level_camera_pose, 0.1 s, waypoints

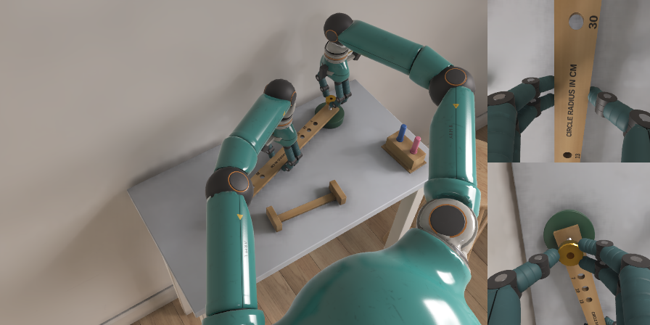R 190 1051 1000, 1 100 0, 57 -1 -82, 21, tips 0 -19 145, 12 19 146, -12 19 146. L 45 1098 825, 1 100 -4, -75 4 66, 32, tips 0 28 145, 12 -21 146, -12 -21 146. Base. Camera 1138, -4 80 60, 100 5 0
R548763500501600500557499418021t500500500i500500500m500500500 L511775456501600496425504566032t500500500i500500500m500500500 B500500500

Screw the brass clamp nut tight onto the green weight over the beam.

R548764500501600500557499418006t500510496i500491497m500492497 L511775456501600496425504566018t500481494i500515495m500515495
